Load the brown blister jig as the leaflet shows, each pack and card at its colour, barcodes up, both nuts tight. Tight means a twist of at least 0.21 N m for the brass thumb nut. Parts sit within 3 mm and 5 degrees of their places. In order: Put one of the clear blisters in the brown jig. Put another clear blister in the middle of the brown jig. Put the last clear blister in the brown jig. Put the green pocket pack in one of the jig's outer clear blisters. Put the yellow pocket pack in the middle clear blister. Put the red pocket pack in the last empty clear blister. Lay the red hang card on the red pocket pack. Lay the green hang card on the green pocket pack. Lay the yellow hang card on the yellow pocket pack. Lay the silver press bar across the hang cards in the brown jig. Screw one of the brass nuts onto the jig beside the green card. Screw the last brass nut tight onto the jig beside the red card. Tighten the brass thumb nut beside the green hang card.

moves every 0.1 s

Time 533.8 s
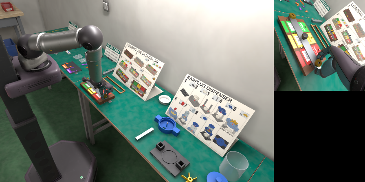C538 R454710494500600499530501595036t515521624i524572625m506572625r490541566l479540559e456579429

hold
R500500500501502500500t500510500i500490500m500491500
R499500500500503500500t500512500i500488500m500489500
R499500500500504500500t500512500i499488500m500489500
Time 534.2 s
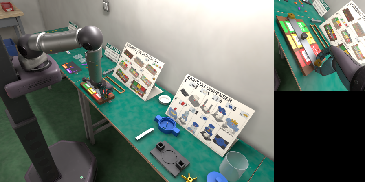C538 R454710494500600500532500595022t514528625i525564626m506566626r490541566l479540559e456579429

R499499500500505500500t501500500i499498500m500499500
R499499500500512500500t502513495i498494497m500495497r500500499l500500499e502498511
R499500500500520500500t503525490i498489495m499490494r500500497l500500497
R499500500500526500500t503524491m499489495l501500497
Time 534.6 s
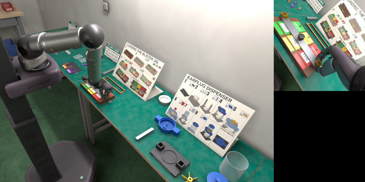C538 R454710494499600500545500589020t514529624i524563625m506565625r490541564l478540557e457579433

R499499500500529500500t503525491i498489496r500500497
R500498500500530499500t504527490i498487496m500488495r500500497l501501498
R500499500500530499500t505530488i497486495m500486494l500500498
R500499499499530499500t505532487i497485495r500500497l500500498
